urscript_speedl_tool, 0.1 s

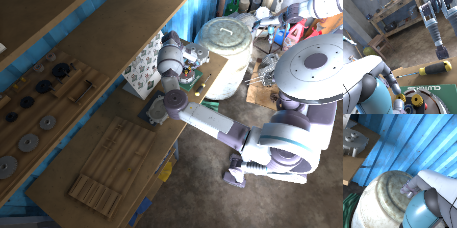R 560 1033 1072, 1 100 0, -68 0 73, 119, tips 21 -14 152, 30 130 154, 6 130 155. L 68 1088 869, 2 100 2, -100 2 10, 4, tips 24 -41 133, 27 -75 136, 9 -56 79. Base. Camera 1185, -5 90 43, 100 5 0

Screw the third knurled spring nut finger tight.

speedl(in_tool([0.000, 0.000, 0.000, 0.00, 0.00, 0.00]), a=5) # right
rq_move(0) # right
set_thumb([0.000, 0.000, 0.000]) # right
set_index([0.000, 0.000, 0.000]) # right
set_middle([0.000, 0.000, 0.000]) # right
speedl(in_tool([-0.005, -0.006, 0.001, 0.05, -0.03, 2.02]), a=5) # left
rq_move(255) # left
set_thumb([0.000, 0.000, 0.000]) # left
set_index([0.000, 0.000, 0.000]) # left
set_middle([0.000, 0.000, 0.000]) # left
set_base([0.000, 0.000, 0.00])
